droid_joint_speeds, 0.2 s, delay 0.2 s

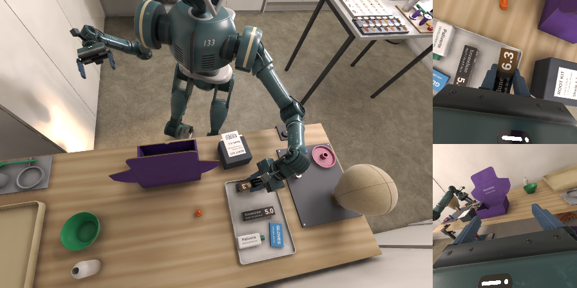R joints -26 22 66 134 -63 76 -36, 293 -356 201, 79 61 -7, 60 -79 -14, 110. L joints 50 52 -24 78 -98 95 -47, 546 368 102, 26 -44 -86, -85 -52 1, 33. Torso joints 324. Base. Camera 799 224 853, -45 -4 -89, -26 96 9

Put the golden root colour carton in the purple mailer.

[0.00, 0.00, 0.00, 0.00, 0.00, 0.00, 0.00, 0.00, -0.05, 0.06, 0.00, 0.91, -0.05, 0.06, 1.27, 0.73, 0.000, 0.000, 0.000, 0.00]
